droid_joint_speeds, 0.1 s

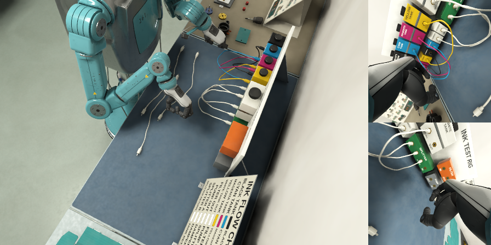R joints 7 25 -22 140 -12 -109 19, 367 -277 132, -4 -37 -93, 100 -10 0, 11, tips 18 29 107, 18 66 107, 6 43 74. L joints 20 5 -44 125 -25 -112 18, 395 115 134, 2 37 -93, -100 8 1, 11, tips 18 -29 107, 17 -65 108, 7 -43 74. Torso joints 392. Base. Camera 518 -742 1088, -11 42 -90, 93 36 6

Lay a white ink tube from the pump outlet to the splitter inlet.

[0.04, -0.01, 0.00, -0.07, 0.02, 0.02, -0.01, 0.88, 0.000, 0.000, 0.000, 0.000, 0.000, 0.000, 0.000, 0.000, 0.000, 0.01, 0.00, 0.03, -0.06, 0.03, 0.04, 0.00, 0.89, 0.000, 0.000, 0.000, 0.000, 0.000, 0.000, 0.000, 0.000, 0.000, 0.000, -0.184, 0.019, 0.02]
